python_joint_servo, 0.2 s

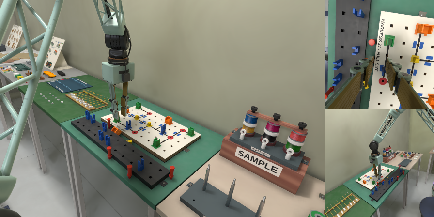R joints -38 37 104 0 39 128, 627 464 82, 0 0 -100, 100 0 0, 34. Torso joints 57. Base. Camera 103 -249 530, 69 58 -43, 67 -74 7
arm.servo_j([-0.662, 0.643, 1.820, -0.005, 0.676, 2.241])
arm.gripper.move(0.034)
torso.move(0.057)
base.move(0.000, 0.000, 0.000)

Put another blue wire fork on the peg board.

arm.servo_j([-0.726, 0.651, 1.802, -0.004, 0.687, 2.301])
